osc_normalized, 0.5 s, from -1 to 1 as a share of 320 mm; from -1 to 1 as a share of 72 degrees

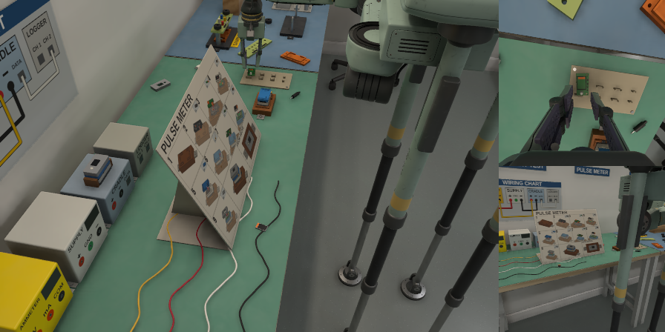R 579 -360 824, 0 0 -100, -99 -14 0, 30. Base. Camera 330 922 1550, 14 -72 -68, -98 -20 1

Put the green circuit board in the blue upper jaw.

[0.003, -0.004, -0.040, 0.000, 0.000, 0.003, 0.75, 0.000, 0.000, 0.000]
